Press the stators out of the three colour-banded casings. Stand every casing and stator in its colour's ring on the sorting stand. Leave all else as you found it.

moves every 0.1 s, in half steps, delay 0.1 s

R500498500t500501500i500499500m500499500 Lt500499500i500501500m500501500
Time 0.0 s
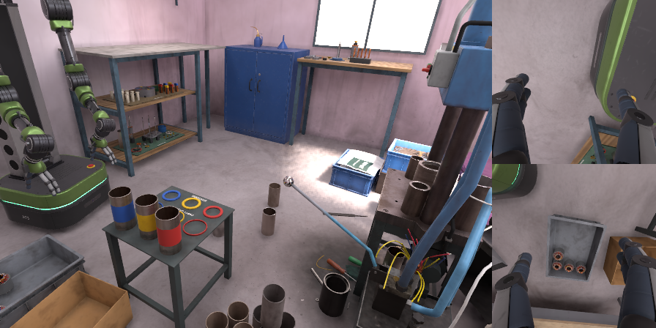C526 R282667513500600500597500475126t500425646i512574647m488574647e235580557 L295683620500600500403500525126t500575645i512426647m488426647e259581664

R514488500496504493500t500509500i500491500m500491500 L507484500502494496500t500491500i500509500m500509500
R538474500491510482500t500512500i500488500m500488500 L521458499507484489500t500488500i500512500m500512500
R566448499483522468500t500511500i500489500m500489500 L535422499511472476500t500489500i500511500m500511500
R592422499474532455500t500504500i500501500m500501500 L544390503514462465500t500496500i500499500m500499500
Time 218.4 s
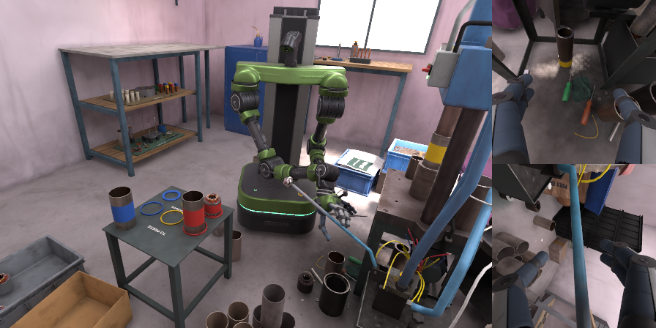C526 R587663455516532407541412477079t500452646i512547647m488548646e536659568 L633709535565563457445500416122t500570645i512431647m488431647e612667659

R500500500
hold
R500500500
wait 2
R512476493 L507518484512492497500t500491500i500508500m500508500
R526452486 L518536468524484492500t500488500i500511500m500511500
R540432477 L538550443535472488500t500488500i500511500m500511500
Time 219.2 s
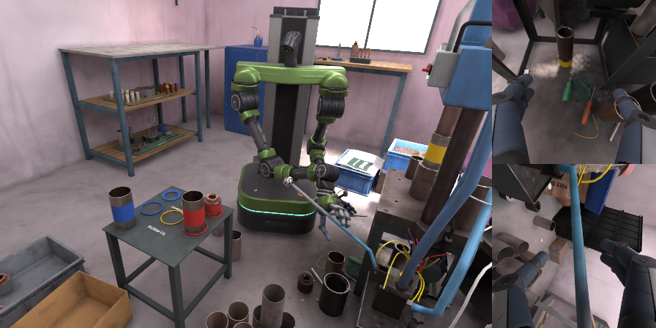C526 R587662455516532407541412477079t500452646i512547647m488548646e537658568 L633710535566563458446501416119t500569645i512432647m488432647e612668659

R546426476 L560552430536462487500t500488500i500510500m500511500
R548426475 L583546422530458488500t500497500i500501500m500502500
R551430475 L602540425519458493500t500485501i500511501m500511501
R548434475 L614536433505466497500t500497500i500504500m500504500
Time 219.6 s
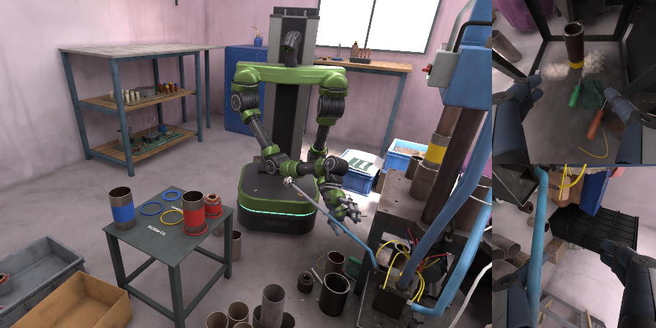C526 R593653451516532407541412477079t500452646i512547647m488548646e543650562 L640717527574564479459518411093t500555646i512444647m488445647e610678637

R545444477t500502500 L622538443493472500500i500503499
R533456484t500505501 L627542454479480501500t500498499i500501499m500501499
R521470489t500508501 L627546465471486502500t500502499m500500499
Rt500510502 L613544481465490501500t500501500
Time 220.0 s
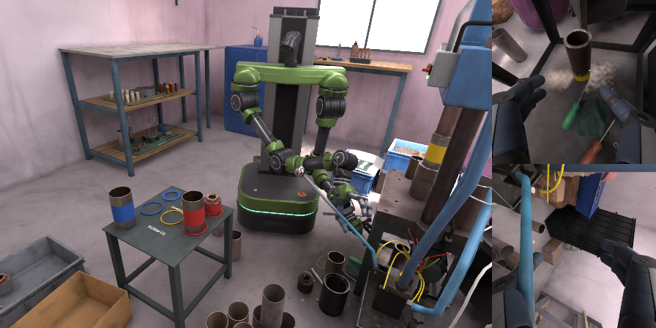C526 R599646448516533407542412476086t500444644i512547647m488548646e547642558 L658724516578563496477522405083t500550646i512449647m488450647e607682619

R511482495t500512502 L595540493464494499500
Rt500514502 L562526501471496499500
Rt500515502
Rt500516502
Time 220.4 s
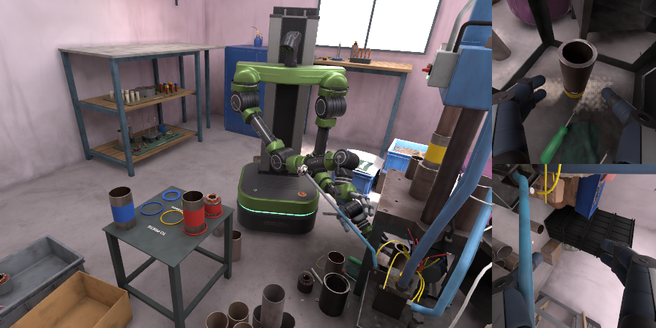C526 R600644447516533407542412476087t500443644i512547647m488548646e548642558 L675731512578562490483505402084t500551646i512450647m488450646e606682615

Rt500517502
Rt500517502
Rt500517502
hold
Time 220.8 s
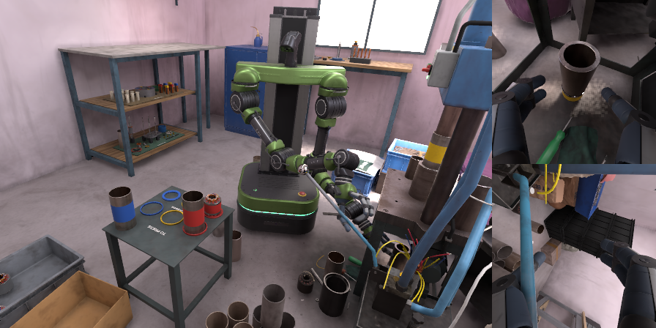C526 R600645448516533407542413477083t500447645i512547647m488548646e548642558 L678732512578562487483500401084t500551646i512450647m488450646e605682616

Rt500515501
Rt500515501 L501500497
hold
hold
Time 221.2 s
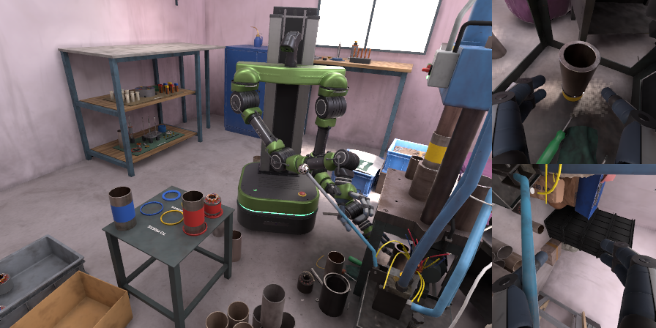C526 R600645448516533407542413476079t500451645i512547647m488548646e548642558 L678732512578562487483500401084t500551646i512450647m488450646e605682616

hold
Rt500513501
hold
hold
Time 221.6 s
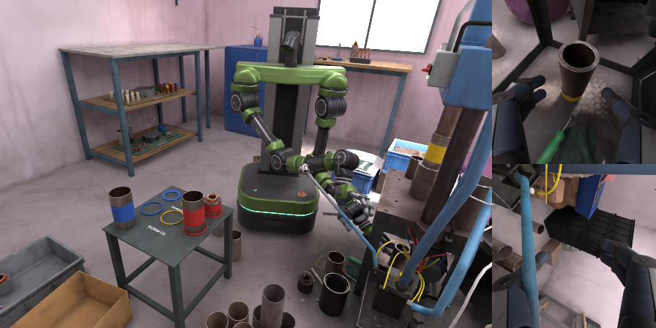C526 R600645448516533407542413477079t500452646i512547647m488548646e548642558 L678732512578562487483500401084t500551646i512450647m488450646e606682615

hold
Rt500512501 L517510497
L532520494
L546530490
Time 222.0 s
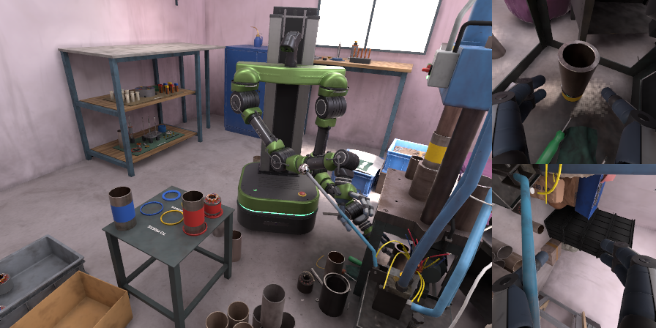C526 R600645448516533407542413477079t500452646i512547647m488548646e548642558 L678733512578562487483500401084t500551646i512450647m488450646e606682615

L550532490
L550532490
L547528492
Rt500511501 L538524493
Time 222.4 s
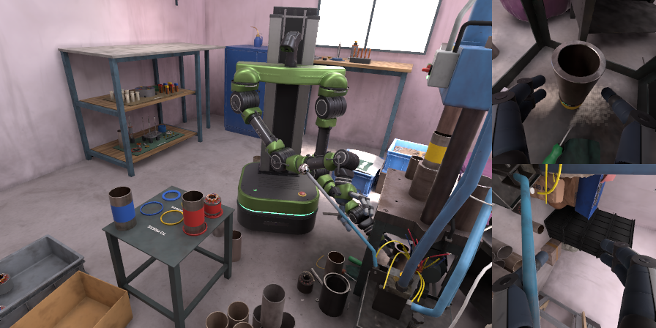C526 R600645448516533407542413477079t500452646i512547647m488548646e548642558 L686738510578562487483500401084t500551646i512450647m488450646e608683609

L529516494
L517510497
hold
L503500501
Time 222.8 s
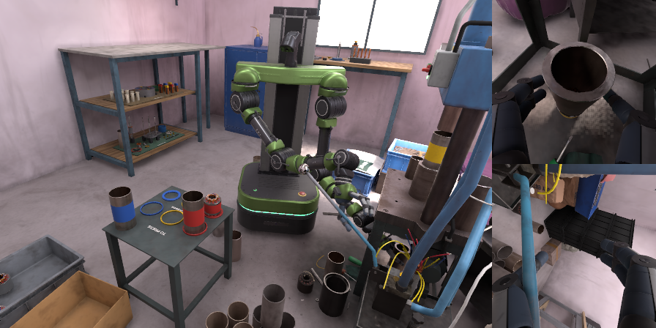C526 R600645447516533407542413477079t500452646i512547647m488548646e548642558 L691742509578562487483500401084t500551646i512450647m488450646e610683606

Rt500511501 Lt500496500i500504500m500505500
Li500505500
Lt500495500i500505500m500506500
Lt500495500i500505500m500506500
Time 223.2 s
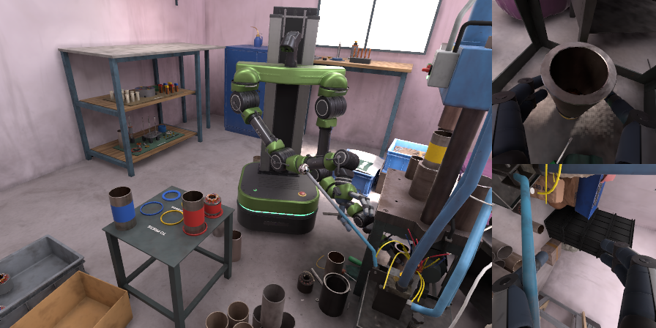C526 R600645448516533407542413477079t500451646i512547647m488548646e548642558 L692742509578562487483500401079t500549646i512452647m488453646e610683605

Lt500495500i500505500m500505500
Rt500510501 Lt500495500i500505500m500505500
Lt500495500i500505500m500505500
Lt500501500i500505500m500505500
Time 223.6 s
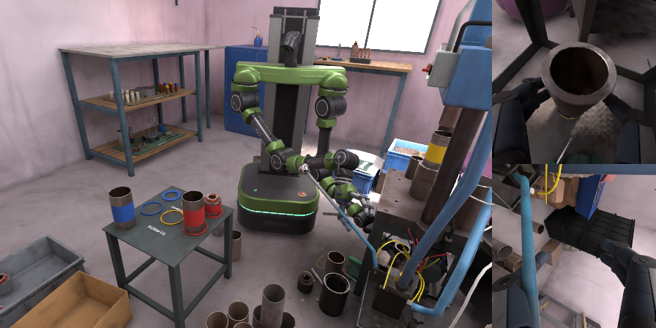C526 R600645448516533407542413477079t500451646i512547647m488548646e548642558 L692742509578562487483500401068t500544646i512458647m488459646e610683605

Lt500501500i500505500m500505500
Lt500493499i500505500m500505500
Lt500477496i500515498m500515498
Lt500464490i500524495m500524495
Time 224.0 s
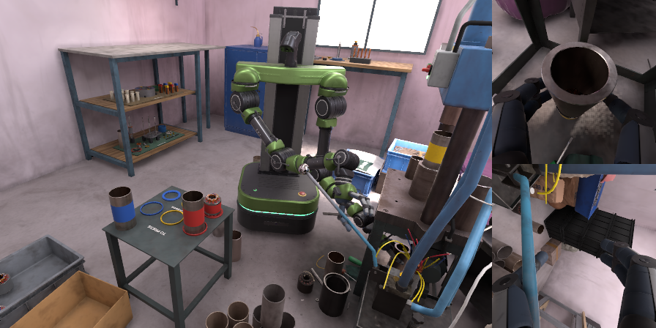C526 R600645447516533407542413477079t500451646i512547647m488548646e548642558 L692742509578562487483500401066t500544646i512461647m488461647e610683605

Lt500462489i500527494m500528494
Lt500462489i500529493m500530493
Lt500463489i500530493
hold
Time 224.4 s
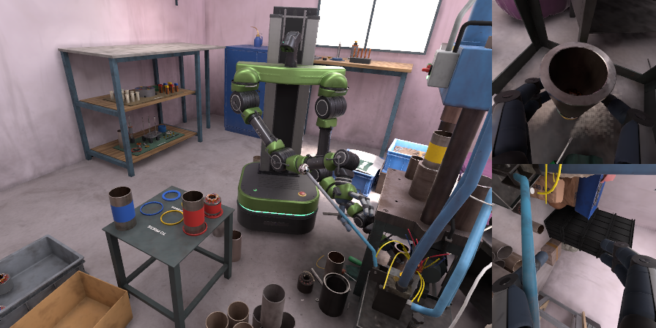C526 R600645447516533407542413477079t500451646i512547647m488548646e548642558 L692742509578562487483500401062t500541645i512461647m488462646e610683605

hold
hold
hold
hold
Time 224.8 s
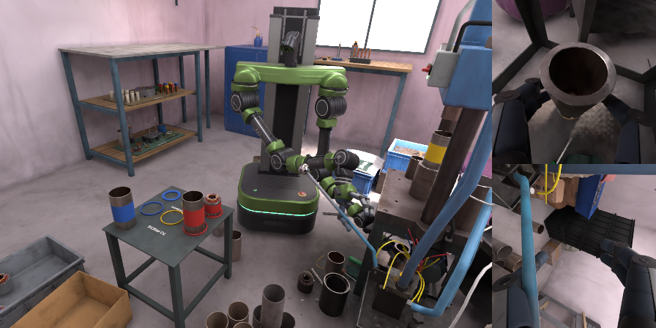C526 R600645447516533407542413477079t500451646i512547647m488548646e548642558 L692742509578562487483500401062t500541645i512461647m488462646e610683605

hold
hold
Rt500510501
hold
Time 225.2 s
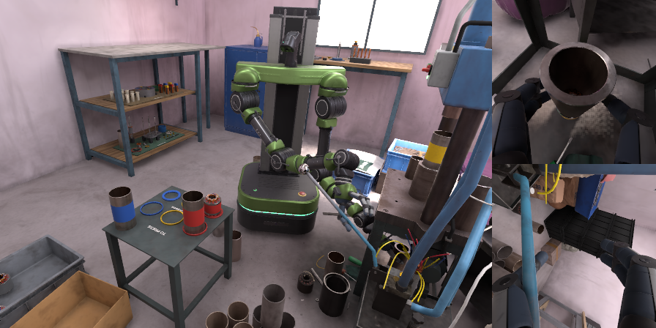C526 R600645447516533407542413477079t500451646i512547647m488548646e548642558 L692742509578562487483500401062t500541645i512461647m488462646e610683605

hold
hold
hold
hold
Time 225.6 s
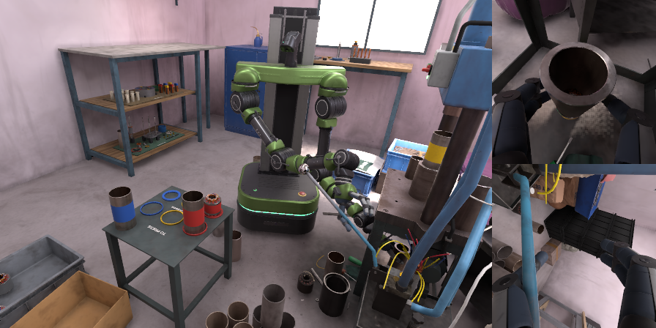C526 R600645447516533407542413477079t500451646i512547647m488548646e548642558 L692742509578562487483500401062t500541645i512461647m488462646e610683605

hold
hold
hold
hold
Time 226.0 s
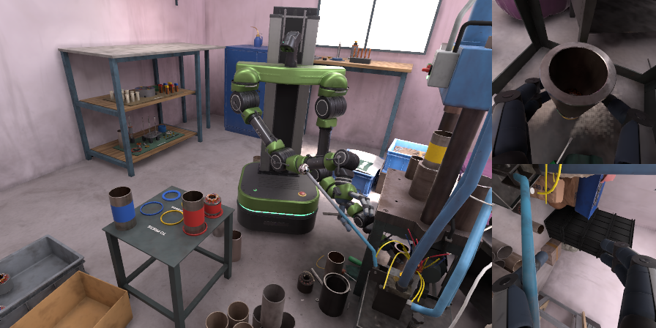C526 R600645447516533407542413477079t500451646i512547647m488548646e548642558 L692742509578562487483500401062t500541645i512461647m488462646e610683605

hold
Rt500510500
hold
hold
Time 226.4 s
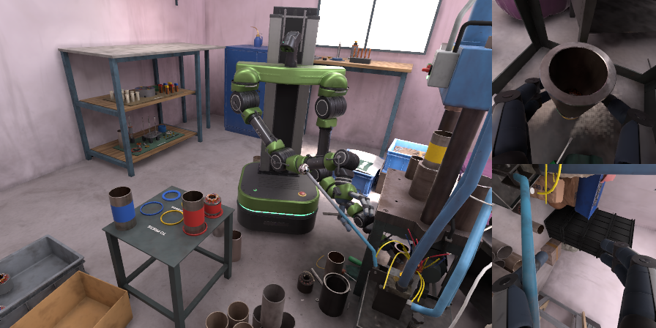C526 R600645447516533407542413477079t500451646i512547647m488548646e548642558 L692742509578562487483500401062t500541645i512461647m488462646e610683605

Rt500510501
hold
hold
L500490500
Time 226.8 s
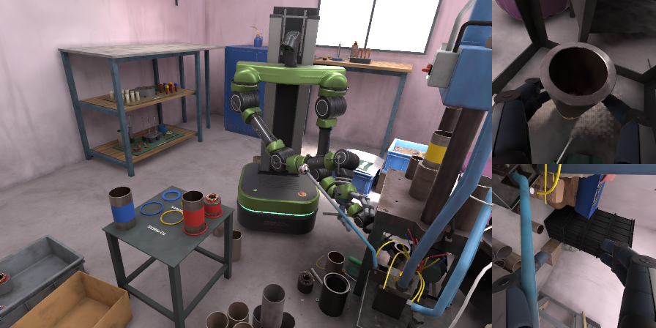C526 R600645447516533407542412477080t500451645i512547647m488548646e548642558 L692742509578562487483500401062t500541645i512461647m488462646e610683605

L500480500
L500466500
L499448498
Rt500511502 L472444485493502511500
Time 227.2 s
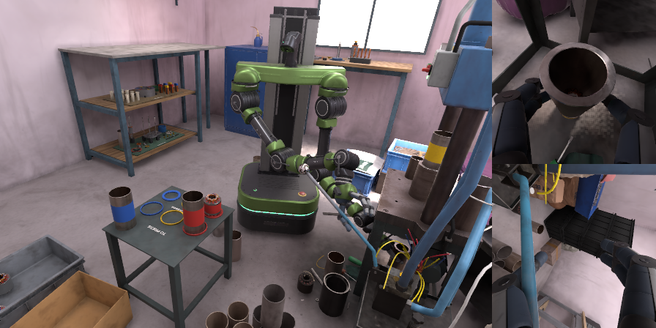C526 R600645447516533407543413477080t500450645i512547647m488548646e548642558 L691742509577563488484501401062t500541645i512461647m488462646e610683606

L425448471487506532500
L383480474490508551500
L355510491499510562500
L344528515512512568500
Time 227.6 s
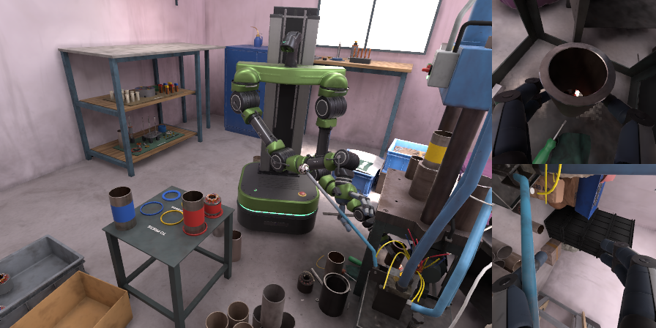C526 R600645447516533407543413477081t500450646i512547647m488548646e548642558 L686736507571569484482495402062t500540645i512461647m488462647e608683608

Rt500512501 L338530535519514568500
L337512548525520567500
L337490557527524566500
Rt500512501 L344458560527532561500
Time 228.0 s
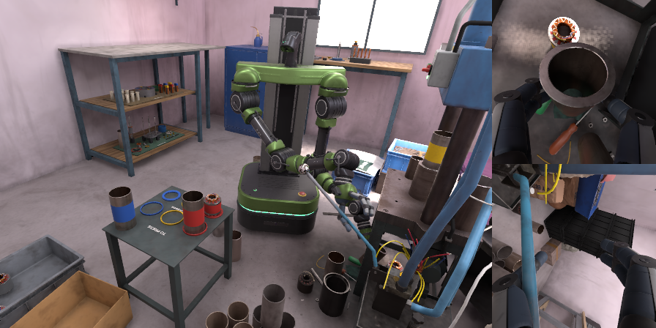C526 R600645447516533407542413477080t500450646i512547647m488548646e548642558 L657742510537592487477495403062t500540645i512461647m488462647e606682613

L353426559525538555500
Rt500512501 L370392553520542547500
L389364541513544539500
L414340525503544531500
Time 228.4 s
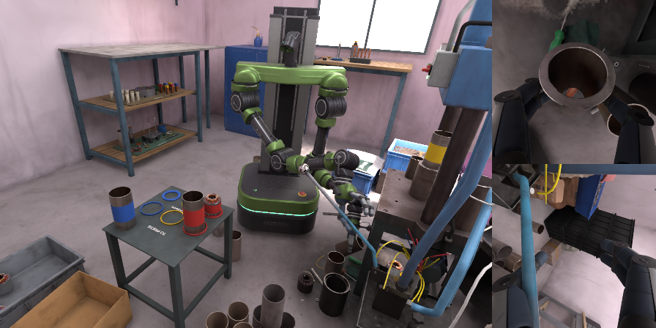C526 R600645447516533407542413477080t500451646i512547647m488548646e548642558 L633735520505600497460499408062t500540645i512461647m488462647e605682618

L437324509496542524500
Rt500512501 L460316492486538516500
L478312480480534510500
L493314469474528504500
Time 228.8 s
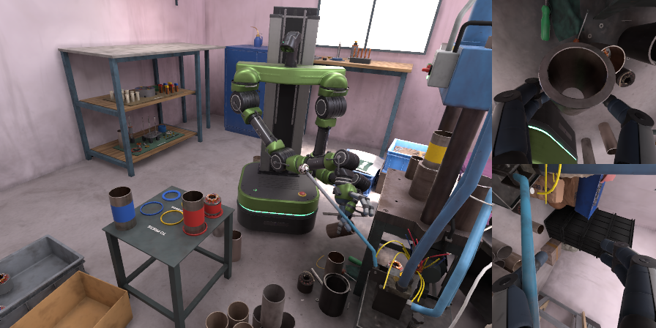C526 R600645447516533407542413477080t500451646i512547647m488548646e548642558 L622713522492600498443493418062t500540645i512461647m488462647e606682614

L503316460469524500500
L514318454466520498500t500464490i500531492m500531492
L520320450463516497500
L528322447462516496500
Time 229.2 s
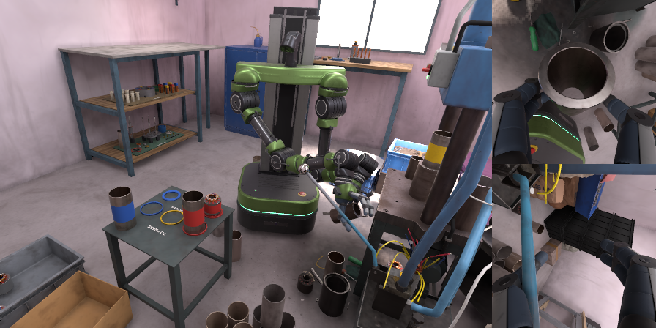C526 R600645447516533407542413477080t500451646i512547647m488548646e548642558 L620685517488598485431481430062t500540645i512461647m488461647e612682601

L536326444460514492500
L547332443459514488500
L560338441457514484500
L577352438456514475500
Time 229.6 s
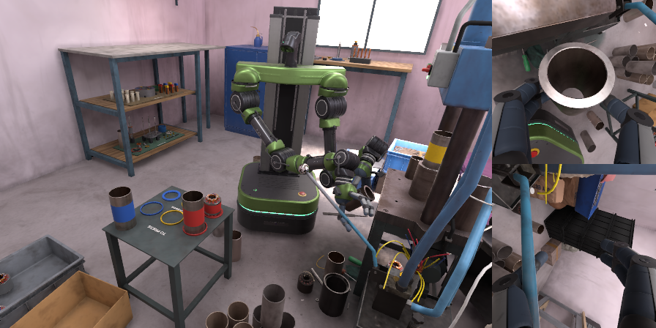C526 R600645447516533407542413477079t500451646i512547647m488548646e548642558 L626656506489592463424468443062t500540645i512461647m488461647e622678583

L596368435453514466500
L617398434453512451500
L632432436456510440500
L625464448464508438500
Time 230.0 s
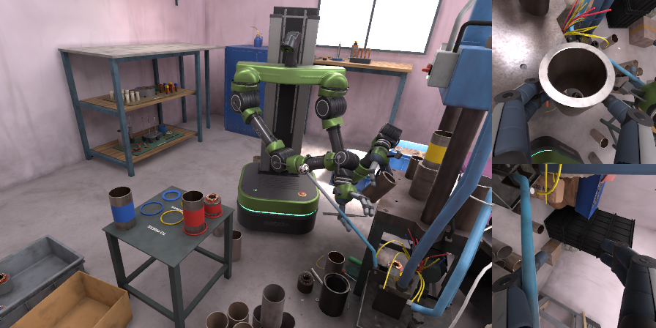C526 R600645447516533407542413477079t500451646i512547647m488548646e548642558 L640635494499582442415469458062t500540645i512461647m488461647e633671569

L606488462473504441500
L578502477481504451500
L555506489488502462500
L533504496493502474500
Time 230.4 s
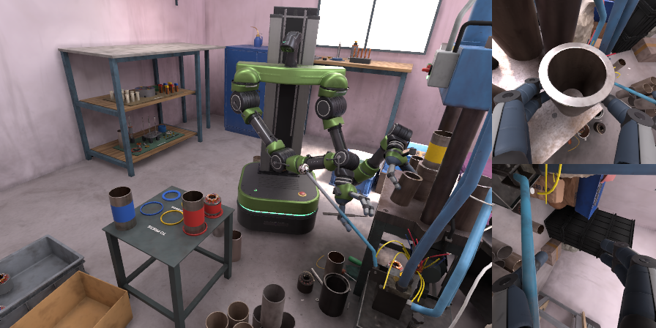C526 R600645447516533407543413477079t500451646i512547647m488548646e548642558 L659632486520567429407491465062t500540645i512461647m488461647e637669569

L515498502496500486500
hold
hold
hold
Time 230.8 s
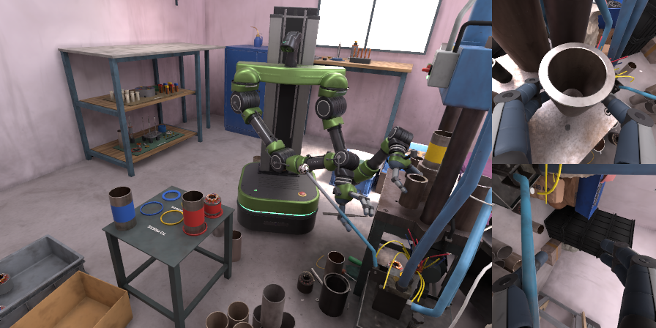C526 R600645447516533407543413476079t500451646i512547647m488548646e548642558 L663634485527562427406500466062t500540645i512461647m488461647e637670570

hold
Rt500512500
hold
L498488504
Rt500511501
hold
Rt500510501
hold
Rt500510501
hold
L498498504500500500500
L499508506502500499500
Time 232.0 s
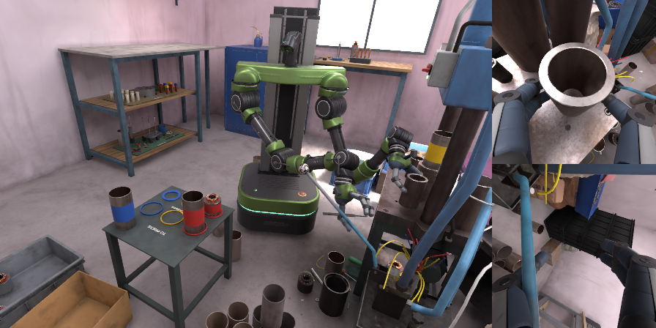C526 R600645447516533407542413477079t500452645i512547647m488548646e548642558 L663633485527562427406500465062t500540645i512461647m488461647e637670570

Rt500510502 L499516506503500501500
L499516506
Rt500510502 L498512504
L498514501t500468492i500528493m500528492
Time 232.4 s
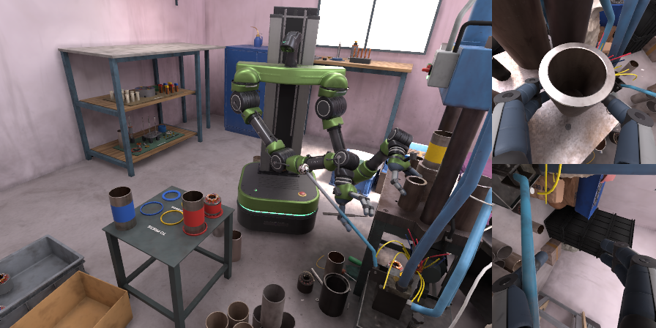C526 R600645447516533407542413477080t500451646i512547647m488548646e548642558 L663637485527563428406500465062t500540645i512461647m488461647e635671572

Rt500511501 Lt500485498i500513498m500513498
L498502504t500501500i500499500m500499500
Lt500502500i500498500m500498500
Lt500502500i500497500m500497500
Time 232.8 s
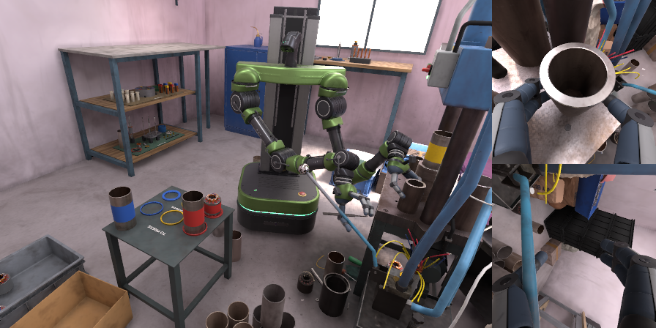C526 R600645447516533407542413477080t500450646i512547647m488548646e548642558 L663639485527563428406500465063t500541645i512460647m488461647e634672573

Lt500503500i500497500m500497500
Lt500504500i500496500m500495500
Lt500504500m500496500
Rt500511500 Lt500502500
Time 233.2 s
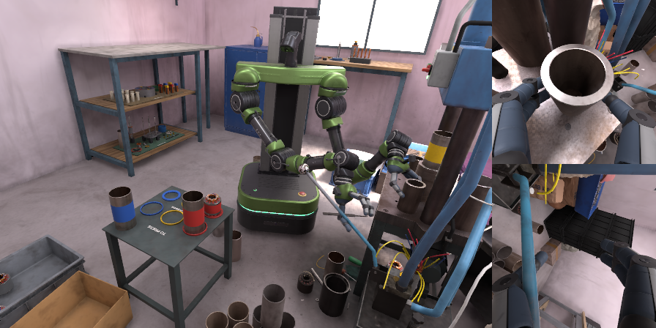C526 R600645447516533407542412477080t500451646i512547647m488548646e547642558 L663638485527563427406500465071t500545645i512456647m488457647e634672573

hold
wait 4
R491502508 L496486512t500505501i500495500m500494500
R471526518 L492474524
R445566532t500509501 L483456541t500505500i500495500m500495500
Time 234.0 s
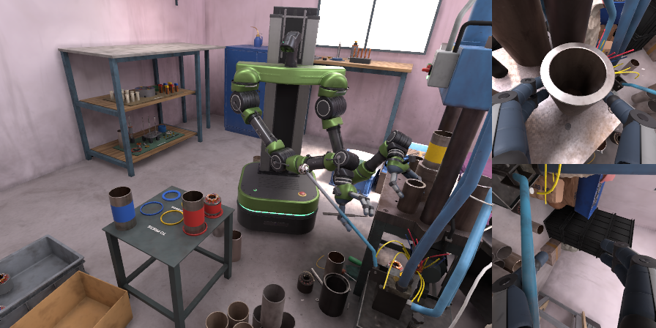C526 R600645448516532407542412477078t500452645i512547647m488548646e547642558 L663639486527563428406500465076t500547645i512454647m488454647e634672573

R428590547 L476444555500502500500
R425580575t500505501 L465446569499506510500
R433548603501502497500t500499501i500502500m500501500 L453462576497512521500
R451492622500500493500t500486500i500508500m500507500 L439492569492522536500
